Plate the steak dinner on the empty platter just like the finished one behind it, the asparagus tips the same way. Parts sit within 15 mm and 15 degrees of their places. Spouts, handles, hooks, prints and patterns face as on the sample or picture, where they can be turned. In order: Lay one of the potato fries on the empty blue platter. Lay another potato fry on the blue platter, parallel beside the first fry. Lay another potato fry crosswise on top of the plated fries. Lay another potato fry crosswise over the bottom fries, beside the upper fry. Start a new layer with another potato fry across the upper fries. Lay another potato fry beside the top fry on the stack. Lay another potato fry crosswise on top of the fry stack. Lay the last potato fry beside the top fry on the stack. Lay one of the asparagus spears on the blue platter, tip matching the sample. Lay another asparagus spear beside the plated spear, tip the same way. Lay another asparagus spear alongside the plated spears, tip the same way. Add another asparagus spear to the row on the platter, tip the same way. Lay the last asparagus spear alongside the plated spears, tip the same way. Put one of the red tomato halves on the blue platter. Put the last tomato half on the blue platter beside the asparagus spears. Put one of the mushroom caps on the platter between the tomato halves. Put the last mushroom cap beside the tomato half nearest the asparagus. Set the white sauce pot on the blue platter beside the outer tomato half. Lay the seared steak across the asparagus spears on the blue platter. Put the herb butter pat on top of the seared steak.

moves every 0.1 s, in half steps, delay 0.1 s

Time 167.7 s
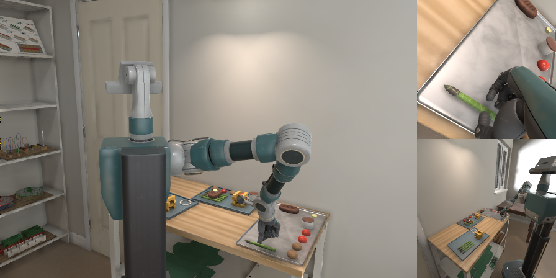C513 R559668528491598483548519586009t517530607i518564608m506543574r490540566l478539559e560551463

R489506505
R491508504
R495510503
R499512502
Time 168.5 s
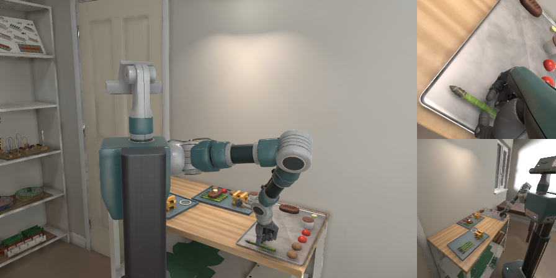C513 R557672528491598484548519586009t517530607i518564608m506543574r490540566l478539559e562556464

R502510501
R500510502
R498500500
hold
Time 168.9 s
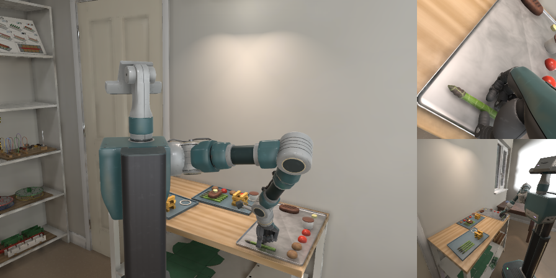C513 R558674529491598484548519586009t517530607i518562607m506543574r490540566l478539559e562557464

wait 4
Rt500501499
R498500500t500505499i500495500
R498502500
Rt500504500
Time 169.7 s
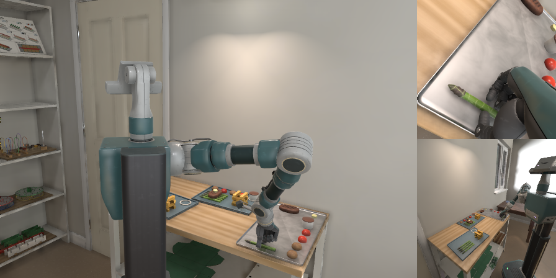C513 R558673528491598484548519586007t517531606i518563608m506543574r490540566l478539559e562557464

Rt500502500i500495500
Rt500498500i500499500
Rt501500499i501498499m500500499r500500499l501501499
Rt501502498i501498498m500500497r500500497l501501497
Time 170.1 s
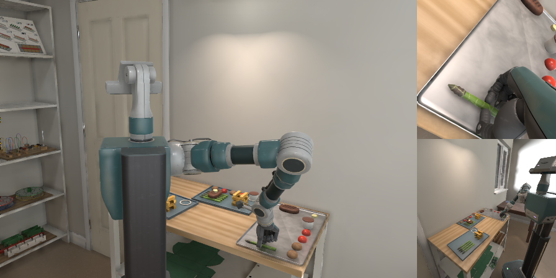C513 R558673528491598484548519586002t517534607i518558608m506543574r490540566l478539559e562557464

R499490502t501504498i501496498
R497472503m500500497r500500497
R491452523t500503499m500500497r500500497l500500498
R479440552m500500497l500500498
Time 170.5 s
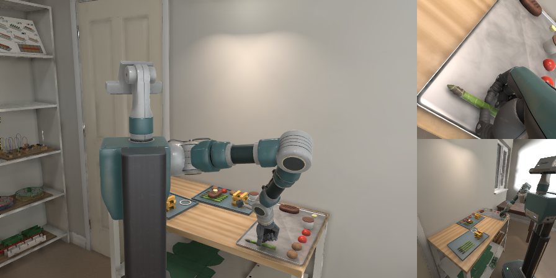C513 R558671529491598484548519586002t518534606i519558607m506543571r490541563l479540556e561555464

R465446588498502500500i500497499m500500497r500500497l500501498
R450466614t500504498i500496499m500500497r500500497l501501498
R441484629496502501500
R436494632497502503500m500501498r500501498l500501498
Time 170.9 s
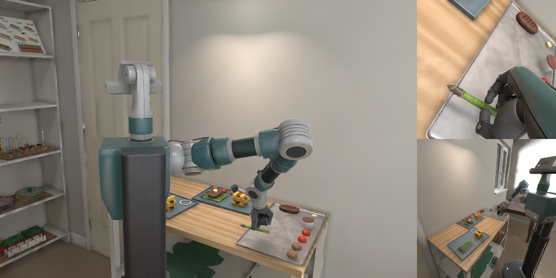C513 R552662544490598483549520585002t518534606i519557608m506544567r490540560l479540554e565550476

R431498629499504502500e530568614
R426498624498504500500e519574619
R419498621498504500500e508574623
R414498618
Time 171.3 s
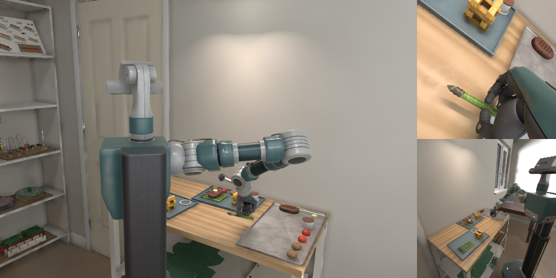C513 R539661570488598481551522583002t518534606i518557608m506544565r490541558l478541552e571562499

R411498613498504500500
R406498608498504500500
R401498603499504502500
R396498600499504502500
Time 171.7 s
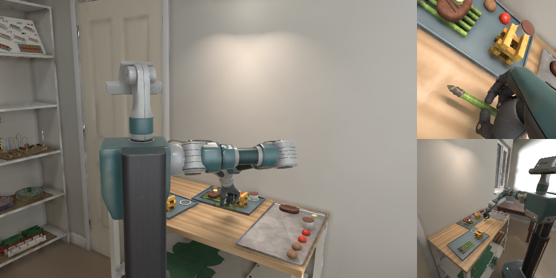C513 R522661593487597480553524581002t518534606i518557608m506544565r490541558l478541552e568576525

R392498593499504502500e431542621
R387498588498504500500
R384496582498504500500
R380498577499504502500
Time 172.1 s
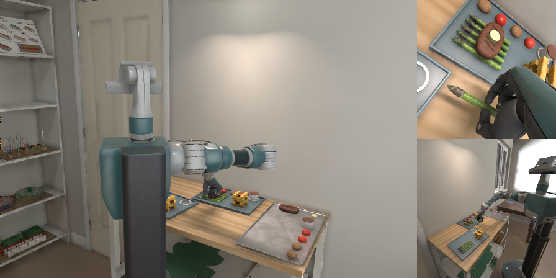C513 R500661612485597479555526579002t518534606i518557608m506544565r490541558l478541552e555585549

R377498572499504502500
R374498566499504502500e388520585
R368498561498504500500e382514577
R367496555498504500500e378512565
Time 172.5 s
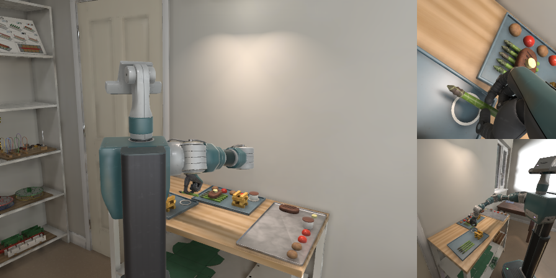C513 R479661626483596477557528577002t518534606i518557608m506544565r490541558l478541552e535591568

R366500550499504502500e373514554
R363498546500504502500e366510543
R367506537e362510534
R374516531500502500500
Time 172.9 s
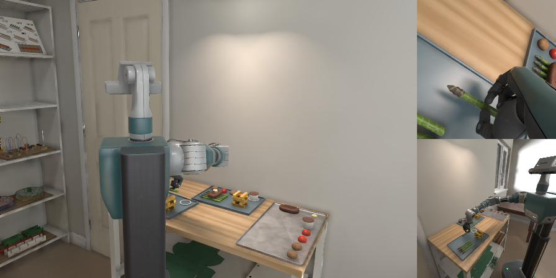C513 R449662638481595476559530575002t518534606i518557608m506544565r490541558l478541552e509593580

R403530523
R439538512500502502500
R476534503502502501500
R494518499
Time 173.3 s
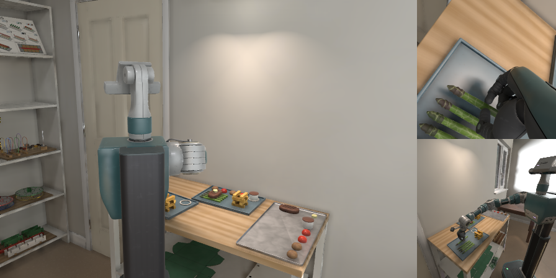C513 R428667643481595475560531574002t518534606i518557608m506544565r490541558l478541552e486596582

R500504498
hold
hold
hold
R499502496
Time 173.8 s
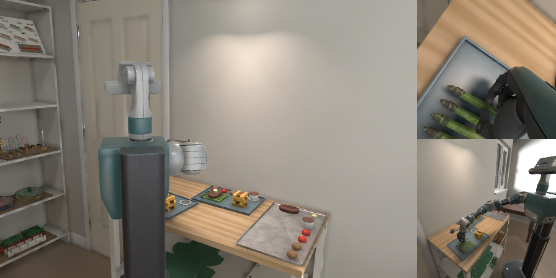C513 R428669643481595476560531574002t518534606i518557608m506544565r490541558l478541552e485598582

R499508494
R499510494
R499510496
R500510498
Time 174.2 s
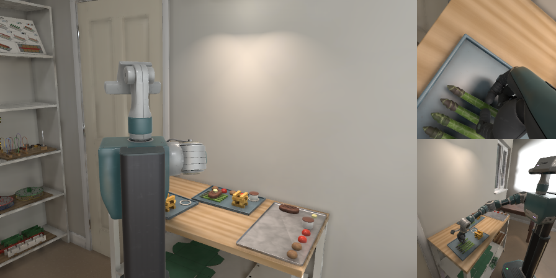C513 R428671643480595476560531574002t518534606i518557608m506544565r490541558l478541552e485598581

R500512498
R501512496
R501510496
R499498496t500503499i501496498m500500499r500501499
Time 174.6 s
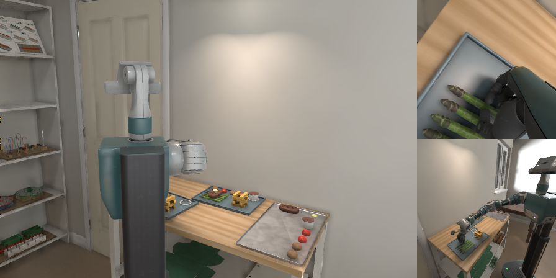C513 R428673643480595477560531574002t518534606i518557608m506544565r490541558l478541552e484599581

R499498496
hold
hold
hold
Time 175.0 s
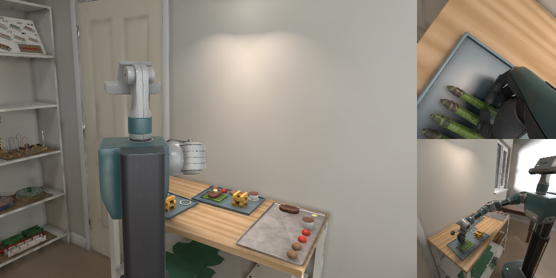C513 R428673643481595476560531574002t518534607i519557608m506544564r490542557l478541552e484599581

hold
R501498496i500497498
R501496496t500501499i500499499
R501494496t500499500i500501500
R500490498t500498500
R500482498t500497500i500502500
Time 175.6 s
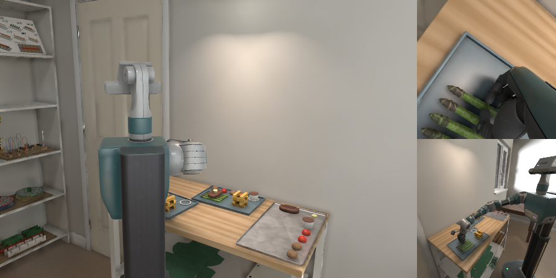C513 R428673643481595476560531574002t518534606i518557608m506544564r490542557l478541552e485599581

R499472496t500497500i500503500
R499464494507500494500t500497500i499506500m500499504r500498502l500499502
R500462492515500486500t500499500m500500506r500499504l500500503
R503468487520500481500m500499507l500499504
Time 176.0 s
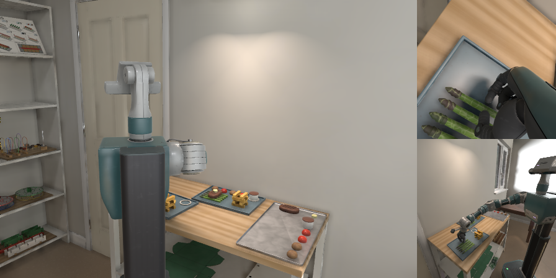C513 R428668643481596478560529574008t518530606i518561608m506544565r490542557l478541552e486597582

R510476483524500480500m500500506r500500502
R520488479524500480500m500500502r500500502
R526494478522500481500m500500502r500500502l500500502
R519498483515500486500r500500502
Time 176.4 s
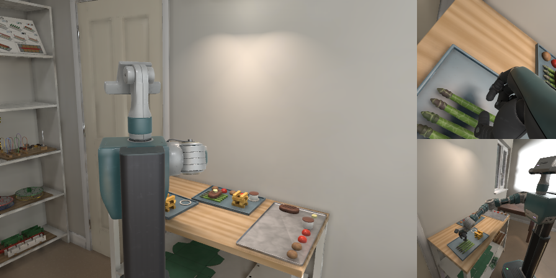C513 R431663641494600493563509577009t518530606i518564608m506543573r490541561l478540556e489595582

Rm500500502r500500502
Rr500500502l501500501
Rr500500502
Rr500500502
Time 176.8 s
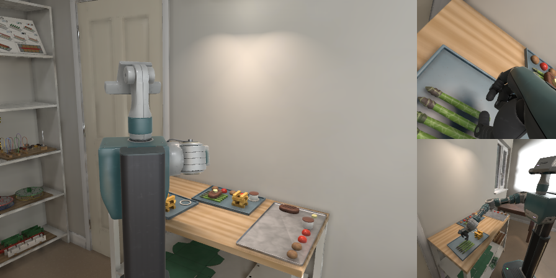C513 R434663640500600500563500578009t518530606i518564608m506543574r490541564l478540558e491595582

Rt500500501i500501502m500500501l500500501
Rt500494508i499509511m499501511
Rt501481517i501524517m498513533
Rt500468517i504535514m498541547l500499500
Rt500469510i505530505m500554539r500499500
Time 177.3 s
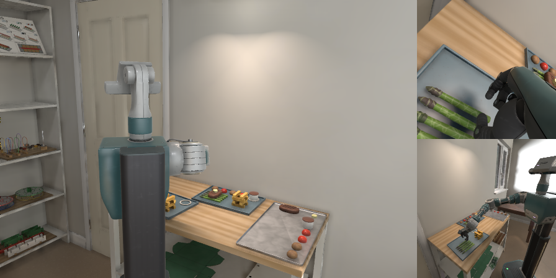C513 R434663640500600500563500578021t518524615i517574619m506544587r490541566l478540559e491595582

Rt498475500i506517499m502549518l500499500
Rt497487498i503506499m502528503l501500501
Rm501513499
hold
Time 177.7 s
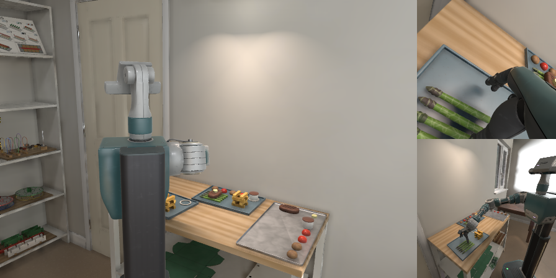C513 R434663640500600500563500578096t517490624i523603625m506601626r490540566l478539559e491595582

hold
R501482496t500507501i500491501m500493500
R508464492500502500500t500513501i500485501m500487500e512476506
R532444480t500515501i500485501m500487500
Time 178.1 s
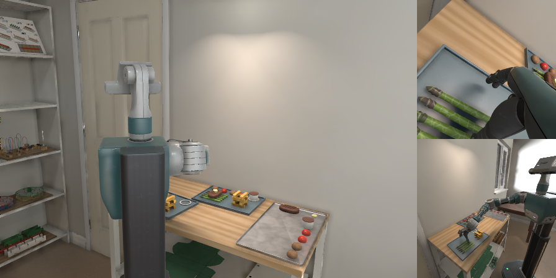C513 R434662640500600500563500578096t515488623i523604624m506605625r490540566l479539560e491595582

R560438466t500511501i500487500m500488500
R589446451500502500500i500487500m500488500
R607462440498504500500t500503499i500489500m500488500
R616480434498506499500i500495500m500490500
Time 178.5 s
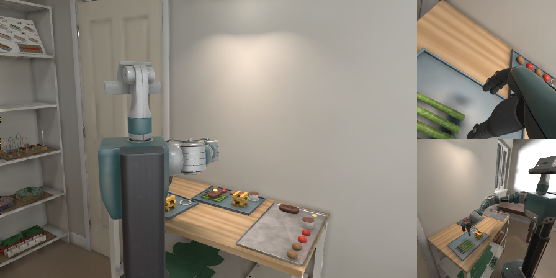C513 R442652636500600501564500577070t515504627i523587625m506590625r490540566l479539560e505588582

R618490432498506499500t500506499i500497500m500495500e617486455
R617498430t500510500m500497500e614486445
R619500429498504500500t500501500e616488432
R619502429498506500500t500504500i500496500m500496500r500501498l500500498e611486423
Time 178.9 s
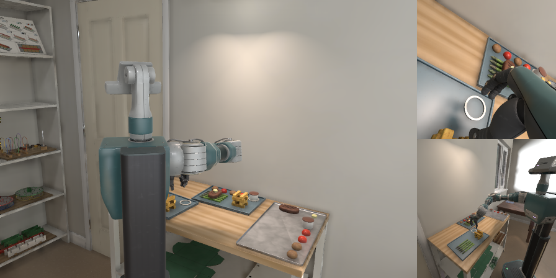C513 R468648622500600500566500575054t515510624i523578625m506579625r490540566l479539560e529586573

R620500431498506500500t500503500i501500500m500499500r499500500l500499500
R618500432500506500500r500500501
R618500432500506500500t500501500i500501500r500500501l500500501
R615500430498508500500t500502500i500501500
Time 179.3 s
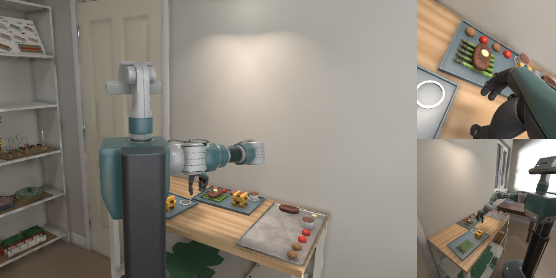C513 R492648608499600500569501572049t515514625i524577625m506577625r490540566l479539559e550583556

R618500432498508500500
R617500430500506500500
R617498430500506500500
R615498430500506500500
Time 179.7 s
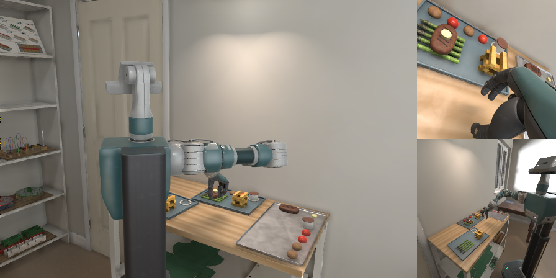C513 R516648595498600499572502569048t515515625i524578625m506577625r490540566l479539560e565577532

R615500430500506500500e525462361
R615500430500506500500
R615498430500508500500
R617498428500508500500
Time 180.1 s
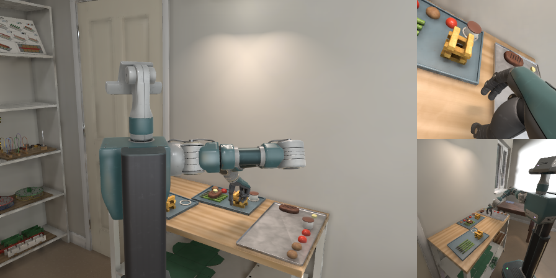C513 R540648581498600499575502566047t515515625i524578625m506577625r490540566l479539560e571569504

R617500428500506500500
R617500430500506500500e476464395
R615498430500506500500
R615500430502506500500
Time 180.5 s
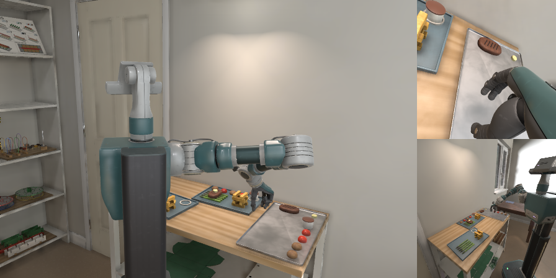C513 R564648567498600499578503563047t515515625i524578625m506577625r490540566l479539560e568561480

R615502430
R613510431500504498500
R610520434500506498500
R597540441
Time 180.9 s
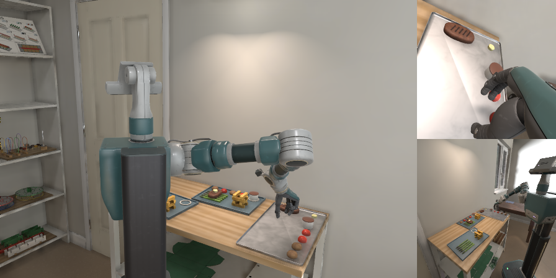C513 R587649552498600499580503560047t515515625i524578625m506577625r490540566l479539560e563554468

R577554453
R547558473500502500500
R520550489
R501530498
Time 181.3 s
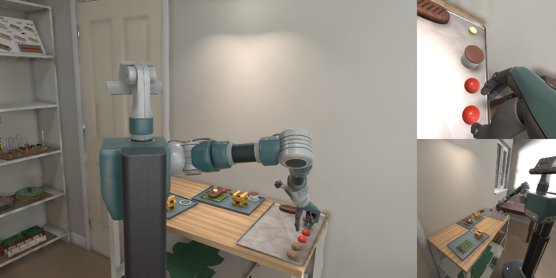C513 R603657543497600498581503559047t515515625i524578625m506577625r490540566l479539560e563556468

hold
hold
hold
hold
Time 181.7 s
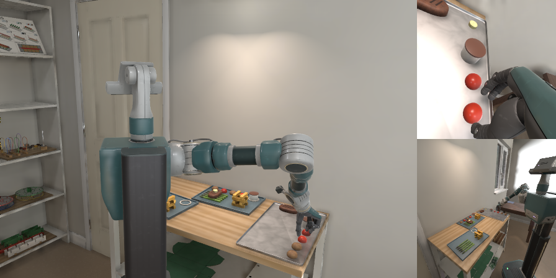C513 R604662542497600498581503558047t515515625i524578625m506577625r490540566l479539560e564559468

hold
hold
R497500505
hold
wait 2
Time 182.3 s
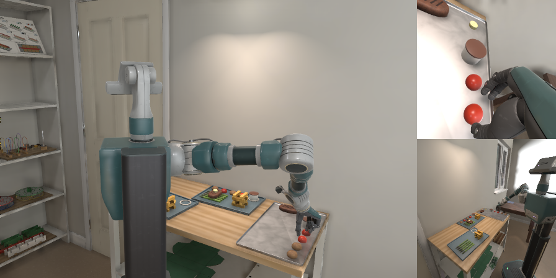C513 R604662542497600498581503558047t515515625i524578625m506577625r490540566l479539560e564559468

hold
R496502499
R493506497
R493510497
R496512501
R499512502
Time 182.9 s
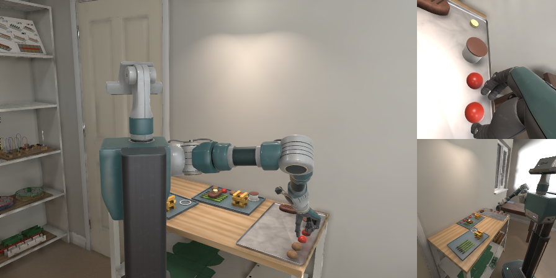C513 R604663542497600498581503558047t515515625i524578625m506577625r490540566l479539560e564560468

R498512500
R496512501
R496510501
R496510501
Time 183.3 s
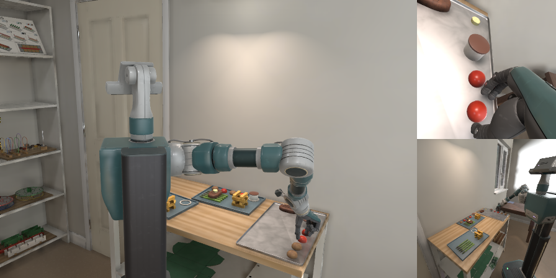C513 R604666542498600498581503558047t515515625i524578625m506577625r490540566l479539560e565562468

R498512500
R498512500
R500510502
R500510500
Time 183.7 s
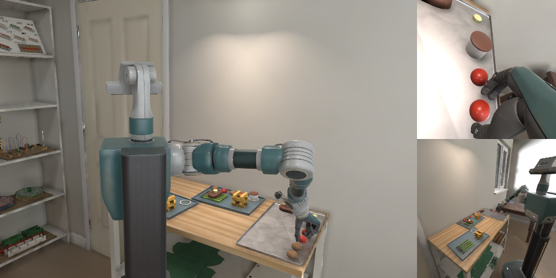C513 R604668542498600499581503558047t515515625i524578625m506577625r490540566l479539560e565564468

R500510500
R498498500
hold
Rm500501501
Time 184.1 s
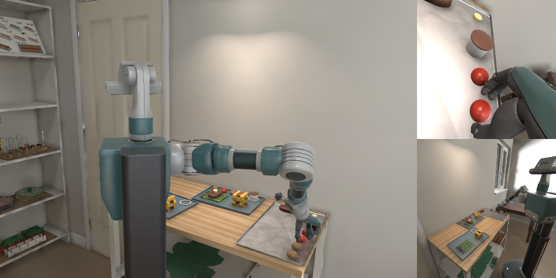C513 R604669542498600499581502558047t515515625i524577625m506577624r490540566l479539560e565565469

hold
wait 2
R498500500t500502500i500498500m500498500
Rt500505500i500495500m500495500
Rm500495500
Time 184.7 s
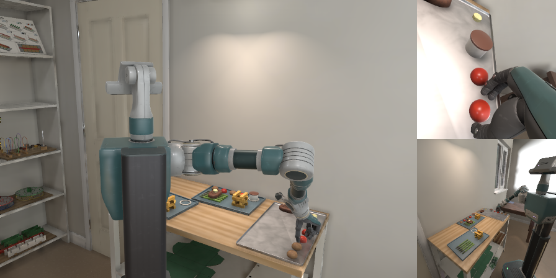C513 R604669542498600499581503558046t515516625i524577625m506577625r490540566l479539560e565565469

Rt500505500i500495500m500495500
Rt500505500i500495500m500495500
Rt499505500i500495500m500495500
R498500500t499505500i500495500m500495500
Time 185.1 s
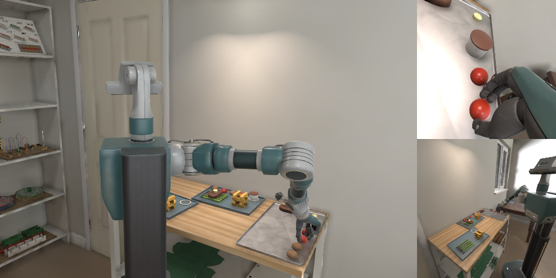C513 R604669542498600498581503558033t516522625i524570625m506570625r490540566l479539560e565565469

Rt500505500i500495500m500495500
Rt500500499i499500500m500495500
Rt500504499i499498499m500499499
Rt500506498r500500498l500500498
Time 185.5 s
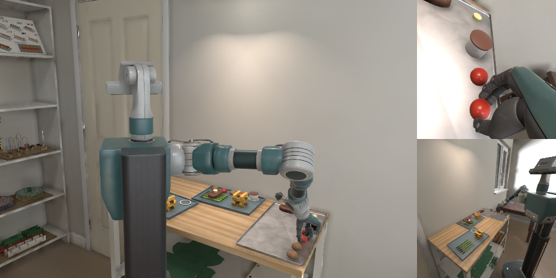C513 R604669542498600498581503558029t515523625i524568626m506566626r490540566l479539560e565565469

Rr500500497
Rt501505499m500499500l500500497
Rm500498500r500501498
hold
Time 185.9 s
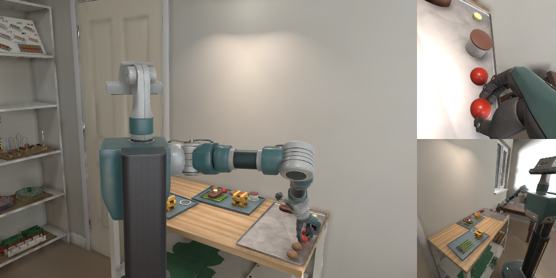C513 R604669542498600498581503558028t515525624i523568625m506568625r490540563l478539557e565565469

hold
R496482501
R491464504500498500500
R469446517500494500500
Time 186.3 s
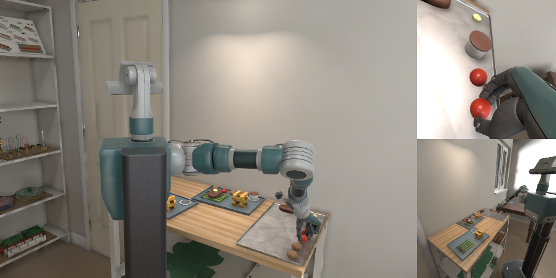C513 R604667542498600498581503558028t515525624i523568625m506567625r490541562l478539556e565564469

R443444536500490500500
R413458557500484500500
R393478570500480498500
R383494578500476500500
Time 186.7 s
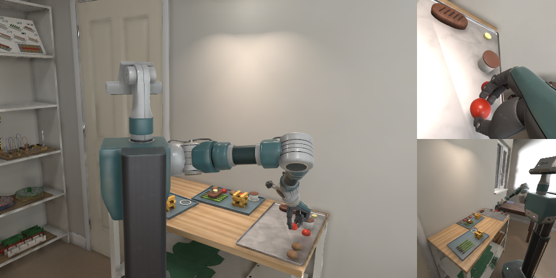C513 R592658550498600498576503565028t515525624i523568625m506567625r490541562l478539556e564558468

R383498578500476500500
R382500577500474500500
R384498576500472500500
R384498576500470500500e521530571
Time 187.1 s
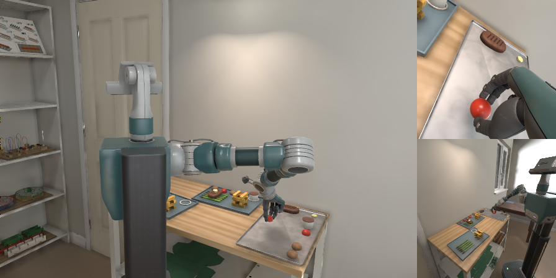C513 R572658563499600498566502575028t515525624i523568625m506567625r490541562l478539556e568562477

R384498576500468500500
R382500575500468500500t499504500i500497500m500498499r500500499l501501499
R384500574500468500500
R384498576500466500500
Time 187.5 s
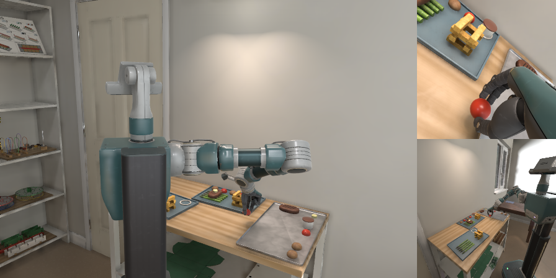C513 R546658580499600498546502589028t515525624i524568625m506567625r490541562l479540556e571568493

R384498576500466500500
R386498574500466500500
R384498574500468502500
R386498574502468500500
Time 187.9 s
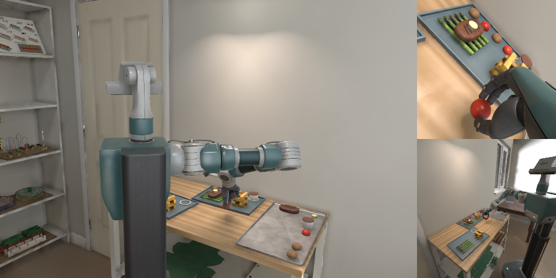C513 R523658596500600497524503597028t514525625i524567626m506567625r490541561l479540556e570574515

R384498574502468500500
R386498574502468500500t502504499e455520607
R386496574500470502500
R386496574502472500500
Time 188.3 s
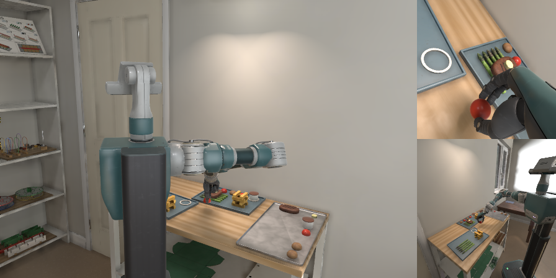C513 R500658611500600497503503600028t515525625i524567626m506567625r490541561l479540556e563579537

R385498572502474500500
R386498574502476500500
R388500573500478502500e417508587
R396510567502480501500
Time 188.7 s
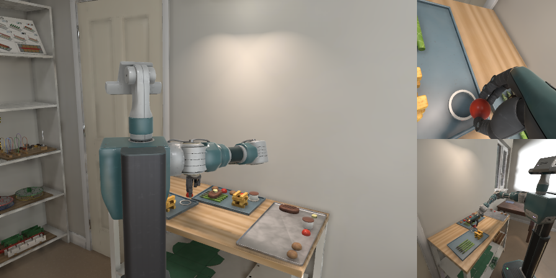C513 R477658627501600497485503599028t515525624i524567626m506567625r490541561l479540556e549582557

R411522558502484500500
R440536534502490500500
R469536517502494500500
R491526504
